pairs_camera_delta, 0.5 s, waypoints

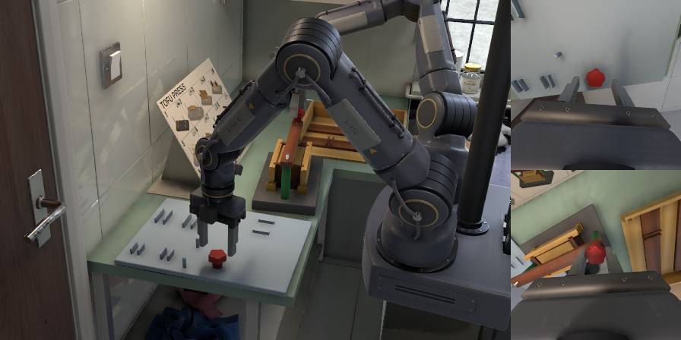R 119 -167 1726, -4 89 45, 51 -37 78, 35. L -81 160 1309, -3 90 44, 87 24 -43, 61. Base. Camera 1598, 3 -89 -45

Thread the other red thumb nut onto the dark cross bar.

R: position x=+0 y=+2 z=+0 rotation rx=-0.2 ry=+0.0 rz=-0.1 grip=-3 | L: position x=-1 y=+20 z=+11 grip=-29 | base forward=+0 left=+0 turn_left=+0.0
